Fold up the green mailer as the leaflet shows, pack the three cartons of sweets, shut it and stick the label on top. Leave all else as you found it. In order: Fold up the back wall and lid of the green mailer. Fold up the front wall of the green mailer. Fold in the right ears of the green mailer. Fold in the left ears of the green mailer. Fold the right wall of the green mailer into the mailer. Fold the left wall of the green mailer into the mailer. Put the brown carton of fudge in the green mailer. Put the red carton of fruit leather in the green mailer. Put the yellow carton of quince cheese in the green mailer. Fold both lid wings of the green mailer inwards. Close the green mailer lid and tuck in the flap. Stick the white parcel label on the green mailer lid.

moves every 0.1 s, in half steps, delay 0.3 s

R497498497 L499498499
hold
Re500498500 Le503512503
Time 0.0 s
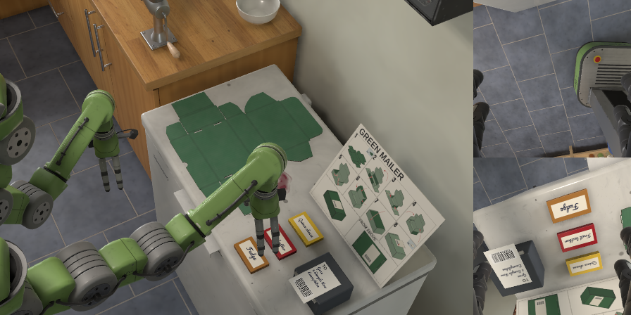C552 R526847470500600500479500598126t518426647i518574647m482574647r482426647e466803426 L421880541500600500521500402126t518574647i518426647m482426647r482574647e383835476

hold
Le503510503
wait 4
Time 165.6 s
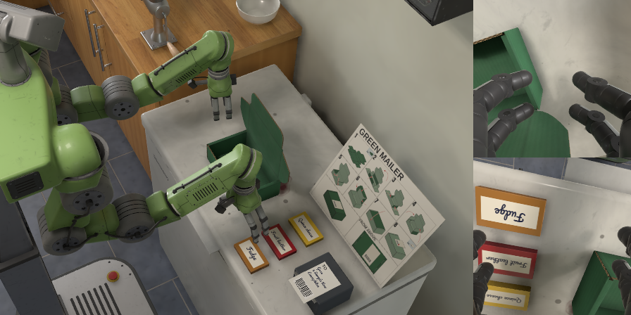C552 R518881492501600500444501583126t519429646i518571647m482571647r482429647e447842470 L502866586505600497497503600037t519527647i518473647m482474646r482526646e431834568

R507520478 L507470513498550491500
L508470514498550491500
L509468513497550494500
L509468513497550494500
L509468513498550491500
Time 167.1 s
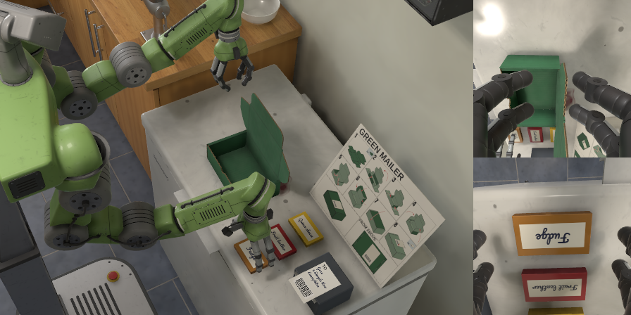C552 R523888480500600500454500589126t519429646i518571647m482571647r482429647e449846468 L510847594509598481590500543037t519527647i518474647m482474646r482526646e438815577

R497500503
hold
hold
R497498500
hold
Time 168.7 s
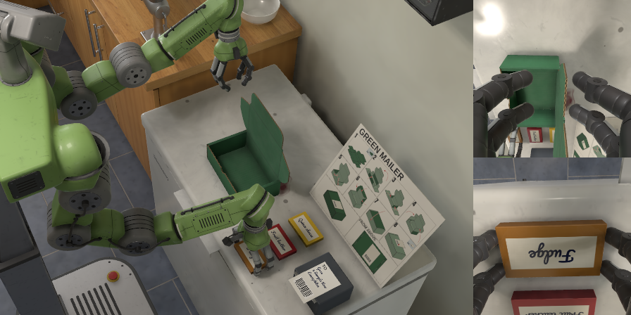C552 R523901481500600500453500588097t519443647i518556646m482556646r482444646e448853468 L510847594509598481590500544037t519527647i518474647m482474646r482526646e438815577

Rr500532499
Rm500473499
hold
Rr500531499
hold
R499486499
R499460501
R502434514
R504422537500502500500
R505424558500504500500
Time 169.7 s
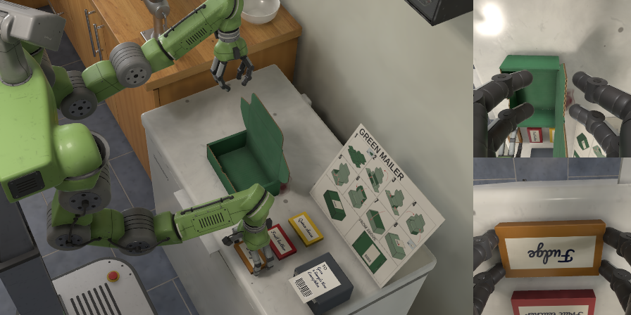C552 R523900481500600500453500588094t519444647i518554647m482554646r482444646e448852468 L510847594509598481590500544037t519527647i518474647m482474646r482526646e438815577

R503436574500506500500
R496454588
R490474596
R485488598
R480494600
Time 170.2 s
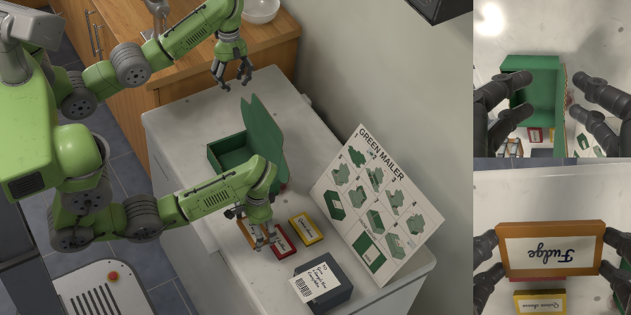C552 R524880495501600500456500590094t519444647i518554647m482554646r482444646e453839474 L510847594509598481590500544037t519527647i518474647m482474646r482526646e438815577

R479498601
R480498600e517494545
R480498600e519494547
R480498600e519490550
R482506596
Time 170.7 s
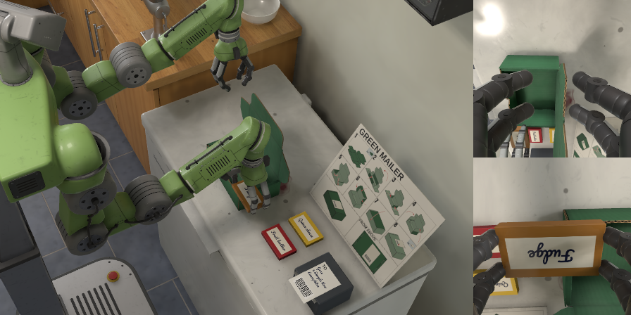C552 R520878522501600499456501590094t519444647i518554647m482554646r482444646e457835485 L510847594509598482590500544037t519527647i518474647m482474646r482526646e438815577

R484522586
R488542560
R493564528
R498570504
R499562496
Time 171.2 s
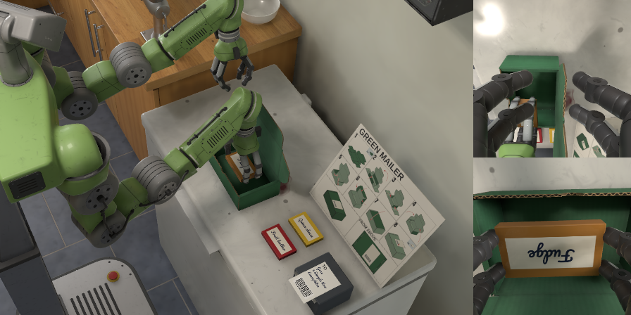C552 R516882548500600499456501590094t519444647i518554647m482554646r482444646e460835497 L510847595509598481590500544037t519527647i518474647m482474646r482526646e438815577

R500546494
R499534496
R499522499
hold
R499500499
